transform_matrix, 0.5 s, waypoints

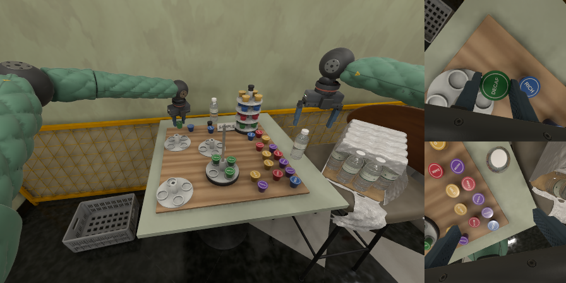R 754 -285 242, 0 0 -100, 0 -100 0, 110. L 945 312 89, 17 17 -97, 70 -72 0, 42. Base. Camera 150 12 566, 80 11 -59, 14 -99 0
right matrix: 1.000 0.000 -0.002 0.754 0.000 -1.000 0.000 -0.285 -0.002 0.000 -1.000 0.242; gripper: 0.110
left matrix: 0.694 0.699 0.173 0.945 0.678 -0.715 0.170 0.312 0.243 -0.001 -0.970 0.089; gripper: 0.042
base: 0.000 0.000 0.000

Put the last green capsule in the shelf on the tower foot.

right matrix: 1.000 0.000 -0.001 0.754 0.000 -1.000 -0.001 -0.285 -0.001 0.001 -1.000 0.242
left matrix: 0.958 0.167 0.234 0.865 0.161 -0.986 0.043 0.255 0.238 -0.003 -0.971 0.095; gripper: 0.038
